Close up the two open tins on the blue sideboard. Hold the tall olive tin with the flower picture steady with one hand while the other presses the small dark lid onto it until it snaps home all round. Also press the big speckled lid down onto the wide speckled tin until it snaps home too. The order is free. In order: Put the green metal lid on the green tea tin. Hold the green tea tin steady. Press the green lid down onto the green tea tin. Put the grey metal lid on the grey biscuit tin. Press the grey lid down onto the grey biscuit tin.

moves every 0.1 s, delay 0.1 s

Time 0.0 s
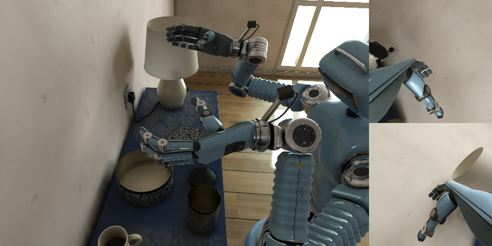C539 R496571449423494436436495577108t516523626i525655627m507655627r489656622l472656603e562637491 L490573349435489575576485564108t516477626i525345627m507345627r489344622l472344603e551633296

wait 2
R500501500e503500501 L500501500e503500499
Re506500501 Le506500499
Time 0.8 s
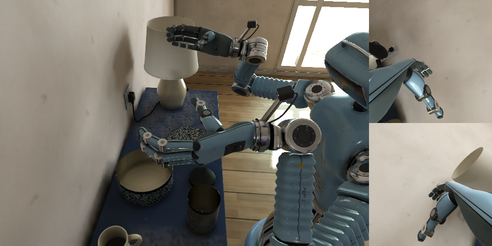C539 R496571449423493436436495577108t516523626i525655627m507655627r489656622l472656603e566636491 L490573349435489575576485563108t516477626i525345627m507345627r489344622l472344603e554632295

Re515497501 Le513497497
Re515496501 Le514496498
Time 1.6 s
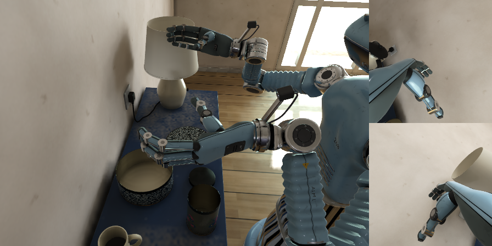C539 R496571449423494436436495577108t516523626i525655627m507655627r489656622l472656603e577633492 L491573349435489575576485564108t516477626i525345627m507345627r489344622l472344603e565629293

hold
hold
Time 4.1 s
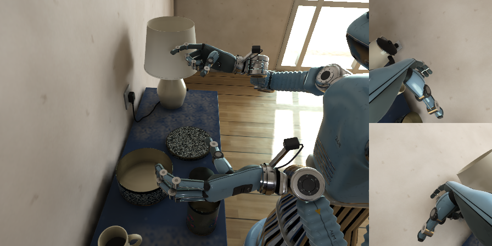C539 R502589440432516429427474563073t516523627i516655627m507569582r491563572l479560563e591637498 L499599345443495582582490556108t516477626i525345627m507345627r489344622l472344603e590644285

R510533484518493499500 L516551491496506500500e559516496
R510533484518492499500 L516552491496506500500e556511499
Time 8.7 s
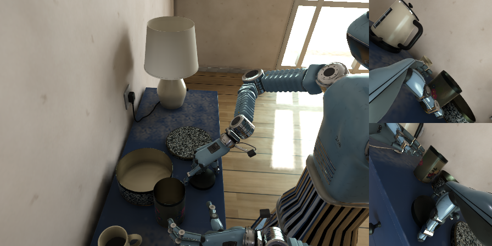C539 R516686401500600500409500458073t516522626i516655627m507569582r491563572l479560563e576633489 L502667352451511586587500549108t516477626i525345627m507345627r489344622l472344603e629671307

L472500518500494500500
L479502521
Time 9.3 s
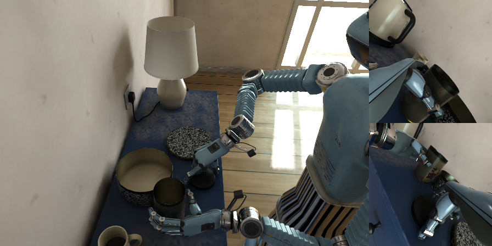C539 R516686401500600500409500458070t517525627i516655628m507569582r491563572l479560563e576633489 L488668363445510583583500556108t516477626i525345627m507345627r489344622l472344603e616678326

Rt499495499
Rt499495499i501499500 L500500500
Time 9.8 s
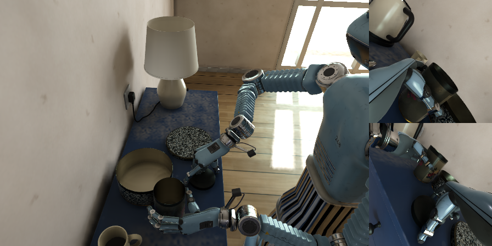C539 R516686401500600500409500458075t516520626i516655627m507569582r491563572l479560563e576633489 L487668364445511583583500556108t516477626i525345627m507345627r489344622l472344603e615679327

R503500500t500513501i500487500 L500500499t500490501i500512500m500512500r500512500
Ri500494501 Lt500492501i500499500m500499500r500505500l500504500
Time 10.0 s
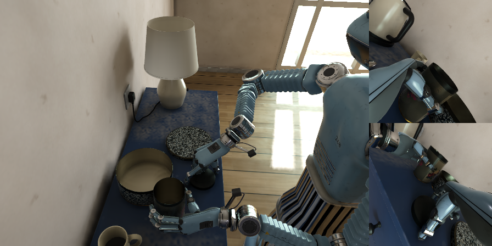C539 R516686401500600500409500458065t516526627i516647627m507569582r491563572l479560563e576633489 L487668364445511583583500556100t516471627i525354627m506354627r489353622l472352607e615679327

Rt501506501 Lt500496501i500502500m500501500r500503500l500503499
Ri500495502m500499497r500500498l501500498 Lr500504500l500504500
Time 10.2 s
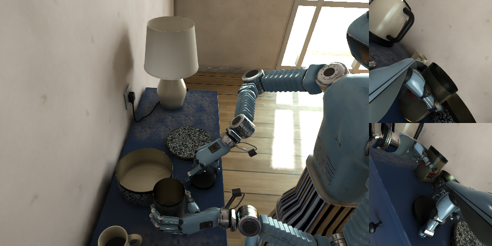C539 R516685401500600500409500458062t516530627i516647627m507569582r491563572l479560563e576633489 L487668364445511583583500556096t516466628i525354628m506354627r489356622l472353607e615678327

Rt500505502i500492502m500499496r500499496l501500496 Li500504500r500501500
Ri500493502m500499496 Lm500501500
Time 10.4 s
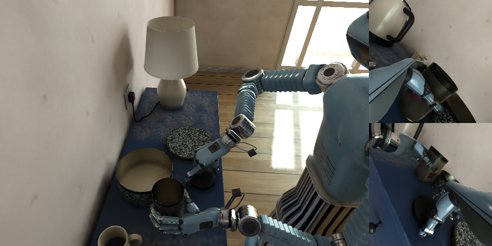C539 R516685401500600500409500458061t516530628i516647627m507569580r491563571l479560561e576633489 L487668364445511583583500556099t516470628i525355627m506355627r489356622l472357607e615678327

Rm500499496r500500496l501500496
Rm500499496r500500496l501500497 Lr500501501
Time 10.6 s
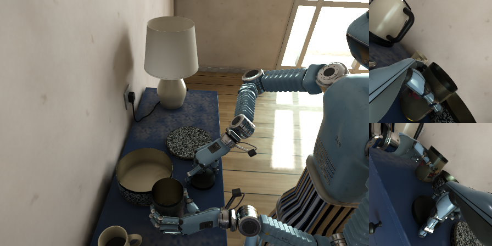C539 R516685401500600500409500458061t516530628i516647627m507568578r491562568l479560559e576633489 L487668363445511583583500556100t516471628i525354627m506354627r489355622l472357607e615678327

Rm500499496r500500496l501500497
Rm500499496r499500496l500500497
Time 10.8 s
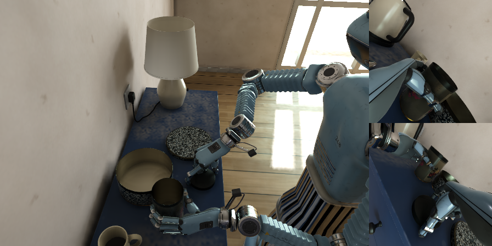C539 R516685401500600500409500458060t516530628i516647627m507567575r491562566l480561557e576633489 L487668363445511583583500556100t516470628i525354627m506354627r489355622l472357607e615678327

Rm500500496l500501497
hold
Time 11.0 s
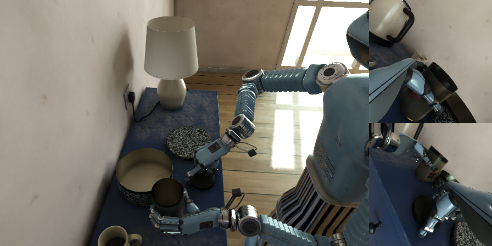C539 R516685401500600500409500458060t516530628i516647627m507567572r491561563l479561555e576633489 L487669363445511583583500556100t516470628i525354627m506354627r489355622l472357607e615678327

Rm500501497r500501498l500501498 Lr500501500
R500500500t500505501i500492502 Lt500493502
R500494500i500491502m500501497r500501498l500500498 Li500505502m500503501
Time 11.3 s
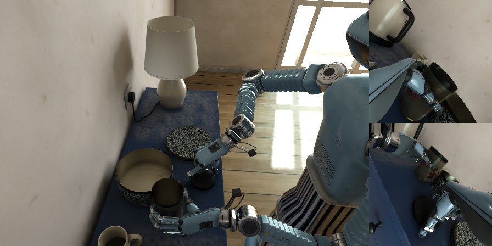C539 R516685401500600500409500458060t516530628i516647627m507567570r491562562l479562553e576633489 L487669363445511583583500556099t516470628i525354627m506354627r489354622l472357607e615678327

R500487499i500490502r499501498
R499477496t500506501r499501498l501500499
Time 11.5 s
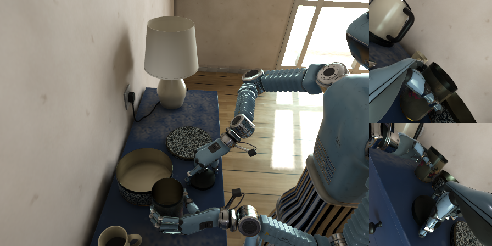C539 R516685401500600500409500458061t516530628i516647627m507568568r491562561l478562552e576633489 L487669364445511583583500556098t516468629i525354627m506354627r489354622l472357607e615679327

R497469493m500500499r499502498
R495460490e483477494
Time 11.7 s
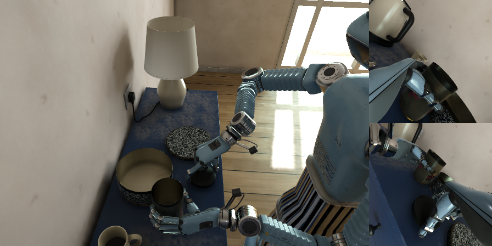C539 R516680400500600500409500458061t516530628i516647627m507568567r490563560l478562552e574631489 L487669364445511583583500556097t516468629i525354627m506354627r489354622l472357607e615679327

R494453488e480472492 L501499500
R494450487e480471490 L505496497
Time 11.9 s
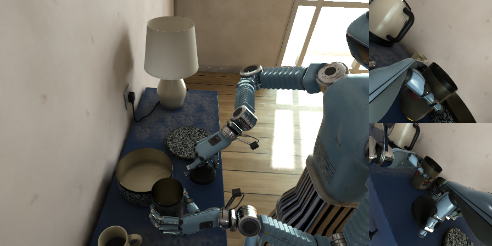C539 R515672398500600500409500458061t516530628i516647627m507568567r490564559l478562552e571626488 L487669364445511583583500556097t516468629i525354627m507354627r489354622l472357607e615679327

R494451485 L510493494
R490456477 L516495490
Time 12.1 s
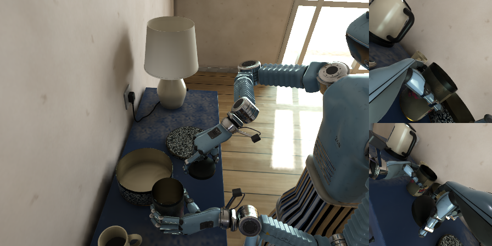C539 R513661396500600500409500458061t516530628i516647627m507568567r490564558l478562552e566620486 L488668363445511583583500556097t516468629i525354627m506354627r489354622l472357607e615679327

R486465469 L519499488
R483481461 L515504489
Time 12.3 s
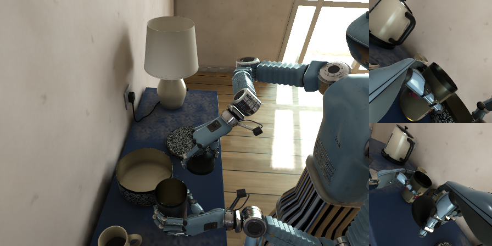C539 R511651391500600500409500458061t516530628i516647627m507568567r490564558l478562552e562615482 L491667361445511582583500556097t516468629i525354628m506354627r489354622l472357607e618678324

R480494455 L509506494
R480502455e482499456 L504504498
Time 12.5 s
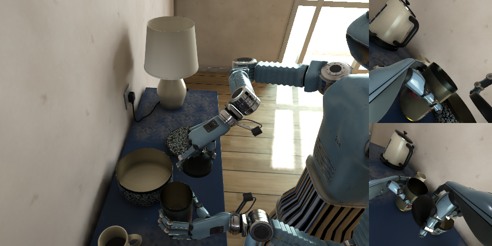C539 R507646383500600500409501458061t516530628i516647627m507568566r490564558l478562552e556612473 L495667358444511582583500556097t516468629i525354628m506354627r489354622l472357607e622678323

R481505458e487499459
R484505465 L501500500
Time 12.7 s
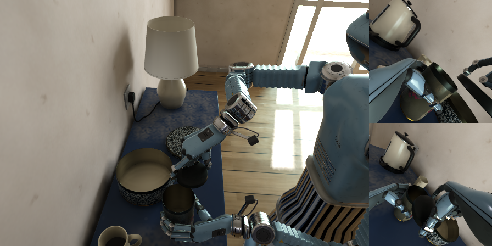C539 R503646373501600501409501458061t516530628i516647627m507568566r490564558l478562552e552612463 L496668358444511582583500556097t516468629i525354628m507354627r489354622l472357607e624678322

R487504472
R491503480
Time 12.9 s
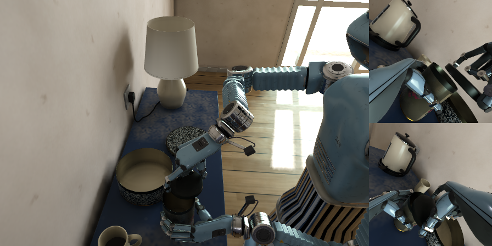C539 R499647365501600501409501458061t516530628i516647627m507568566r490564558l478562552e549612455 L496668358444511583583500556097t516468629i525354628m507354627r489354622l472357607e624678322

R494502487
R497502494
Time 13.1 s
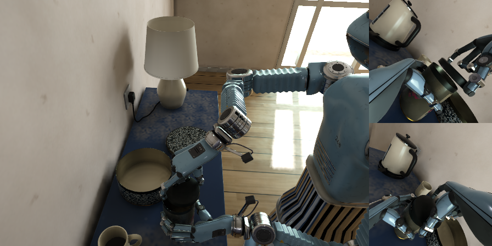C539 R497648360501600501409501458061t516530628i516647627m507568566r490564558l478562552e549612450 L496669358445511583583500556097t516468629i525354628m507354627r489354622l472357607e624678322

hold
hold
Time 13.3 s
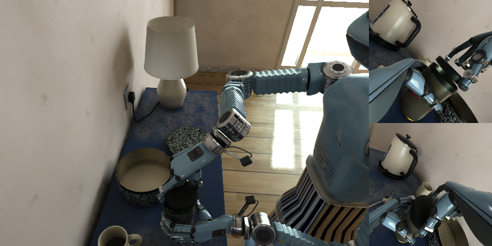C539 R496648358500600500409501458061t516530628i516647627m507568566r490564558l478562552e548612448 L496669358445511583583500556097t516468629i525354628m507354627r489354622l472357607e624678322

R500500501
R500500501499500501500
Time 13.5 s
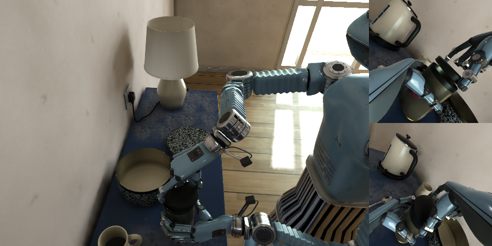C539 R496648358500600500409500458061t516530628i516647627m507568566r490564558l478562552e548612448 L496669358445511583583500556097t516468629i525354627m507354627r489354622l472357607e624678322

R501501501498500503500
R502503502497500506500
